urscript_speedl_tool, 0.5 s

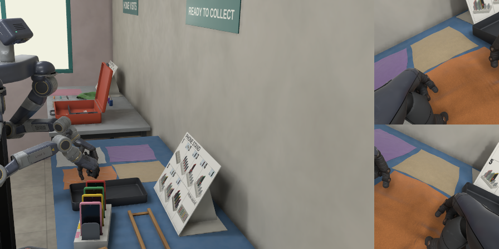R -423 785 1776, -8 96 26, 95 -1 31, 28, tips 15 17 125, 15 76 125, 6 44 74, -10 40 66, -22 39 60. L -459 787 1926, 9 96 -26, -95 1 -30, 28, tips 15 -17 124, 15 -76 125, 7 -43 74, -10 -40 66, -22 -39 60. Base. Camera 820, 1 28 96, 100 -4 0

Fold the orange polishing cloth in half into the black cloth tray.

speedl(in_tool([-0.007, 0.010, 0.026, 0.00, 0.00, 0.00]), a=5) # right
rq_move(181) # right
set_thumb([0.000, 0.000, 0.000]) # right
set_index([0.000, 0.000, 0.000]) # right
set_middle([0.000, 0.000, 0.000]) # right
set_ring([0.000, 0.000, 0.000]) # right
set_little([0.000, 0.000, 0.000]) # right
speedl(in_tool([-0.007, 0.001, 0.023, -0.01, 0.01, 0.00]), a=5) # left
rq_move(182) # left
set_thumb([0.000, 0.000, 0.000]) # left
set_index([0.000, 0.000, 0.000]) # left
set_middle([0.000, 0.000, 0.000]) # left
set_ring([0.000, 0.000, 0.000]) # left
set_little([0.000, 0.000, 0.000]) # left
set_base([0.000, 0.000, 0.000])
